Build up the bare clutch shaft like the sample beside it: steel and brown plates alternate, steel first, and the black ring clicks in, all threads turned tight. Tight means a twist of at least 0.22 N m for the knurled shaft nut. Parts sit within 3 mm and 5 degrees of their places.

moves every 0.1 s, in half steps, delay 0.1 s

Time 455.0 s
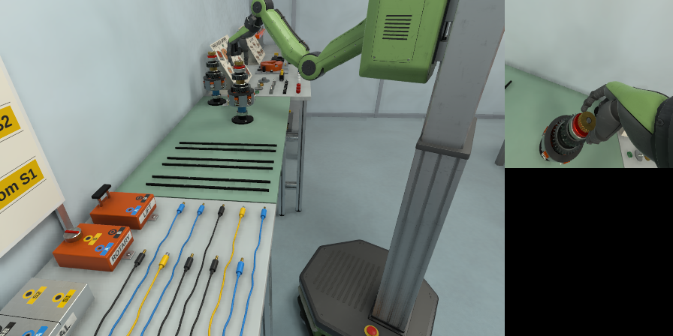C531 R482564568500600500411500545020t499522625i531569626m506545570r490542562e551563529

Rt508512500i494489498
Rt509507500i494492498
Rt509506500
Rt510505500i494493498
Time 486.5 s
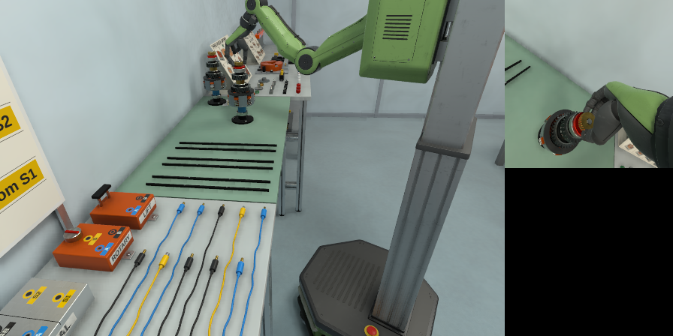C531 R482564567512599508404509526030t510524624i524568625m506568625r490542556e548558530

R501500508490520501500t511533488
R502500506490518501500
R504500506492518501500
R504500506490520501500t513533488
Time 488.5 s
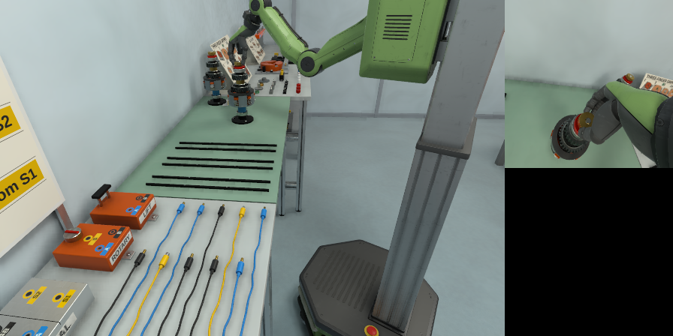C531 R482563568498599485422508562030t517524624i523568625m506569625r489543555e550560531

Rt508531489
Rt504515496i499493498m500494498
Rt500499500i500501500m500500501
Rt500499500i500502500m500502500
Rt501498500i500503500m500503500
R500502500t501498500i500504500m500505500
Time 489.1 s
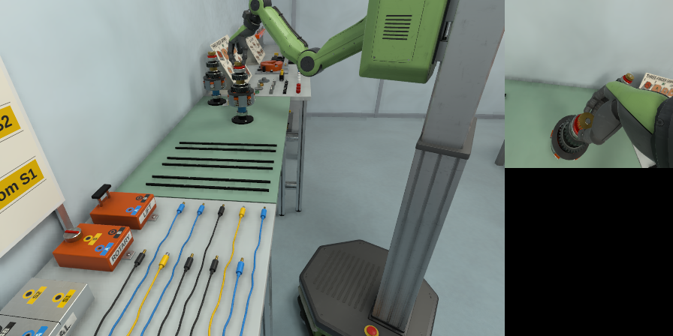C531 R482563568498599485422509562033t516522625i523570625m506569625r489543555e550560532

Rt500491499i500508500m500510500r500499503
Rt499488499i500510500m500512500r500499505
Rt499492500m500507500r501499505
Rt499497500r501499505
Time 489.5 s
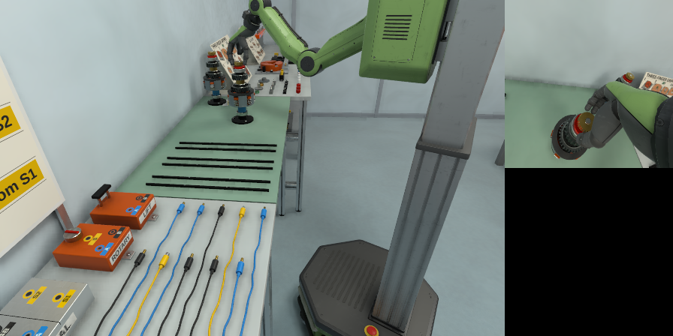C531 R482564568499599484423509563053t516512624i523579625m506581625r489542559e550560532

Rr500499505
Rt499501500r500499505
hold
hold
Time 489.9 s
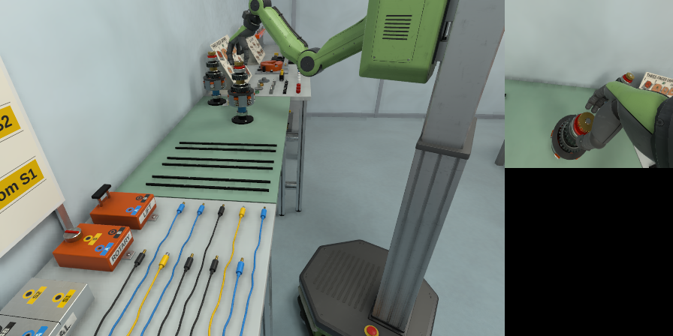C531 R482564568499599484423509563055t515511624i523581625m506582625r490541565e550560532

R508480497498502498500t500501500
R517460491
R529452480502500504500
R540460465505498512500
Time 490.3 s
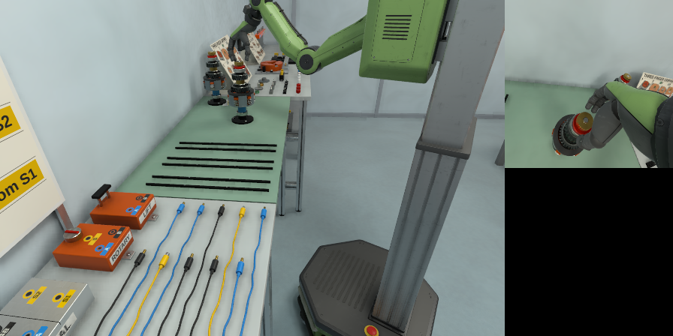C531 R483560567499599483423510563055t515512624i523581625m506582625r490540566e549558532

R551472451511496521500
R556482445514496529500
R562492442514496531500
R564496440512496527500
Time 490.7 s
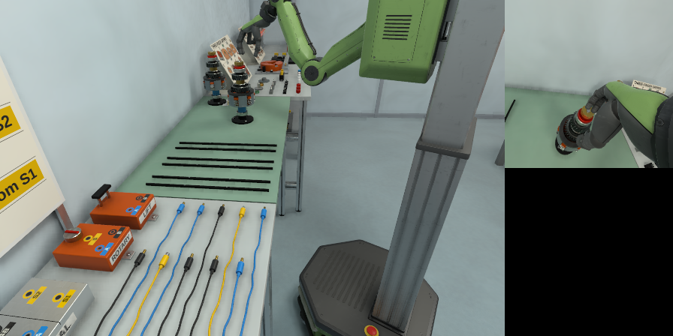C531 R494553557483598492422491562054t515512624i523581625m506582625r490540566e553567527

R556500445511494521500
R543502457507496514500
R524502475501498508500
R507502490
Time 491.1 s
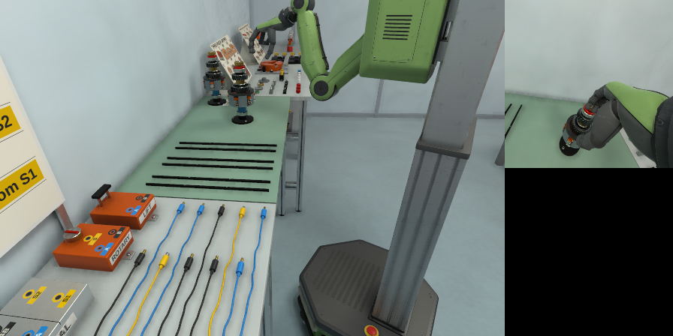C531 R504553548469595498422476558054t515512624i523581625m506582625r490540566e560578517

hold
hold
hold
hold
